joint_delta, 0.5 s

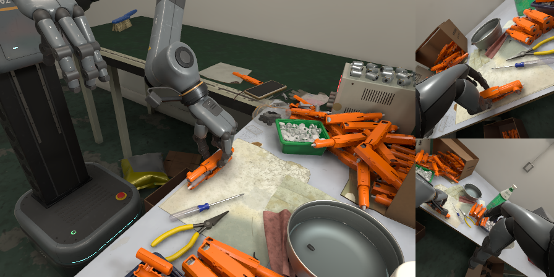R joints 60 65 -31 123 65 -98 60, 559 -175 1036, 0 0 -100, 100 0 0, 96, tips 17 -13 122, 29 106 123, 6 107 125, -18 107 121. L joints 103 35 -118 88 64 -48 100, 687 31 791, 0 0 -100, -99 -14 0, 10, tips 16 -28 123, 25 -65 124, 6 -44 65, -13 -41 58. Torso joints 518. Camera 956 -388 1192, -46 67 -57, 82 58 2

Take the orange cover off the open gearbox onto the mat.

L509508507507511492489490t501493498i499507498m500499498r500500500
